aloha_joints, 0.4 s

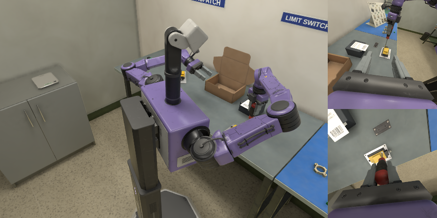R joints 118 16 69 85 89 97 31, 509 -18 193, 0 0 -100, 2 -100 0, 30. L joints 113 111 75 124 127 69 -83, 412 300 260, 39 -85 -34, -91 -42 0, 58. Torso joints 746. Base. Camera -270 -679 942, 30 72 -62, 92 -39 -2
[1.980, 1.931, 1.301, 2.156, 2.220, 1.209, -1.456, 0.61, 2.063, 0.278, 1.206, 1.478, 1.547, 1.699, 0.537, 0.31, 0.746, 0.000, 0.000, 0.000]

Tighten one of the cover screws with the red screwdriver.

[1.980, 1.928, 1.300, 2.154, 2.221, 1.208, -1.456, 0.61, 2.054, 0.284, 1.213, 1.489, 1.532, 1.702, 1.491, 0.21, 0.746, 0.000, 0.000, 0.000]
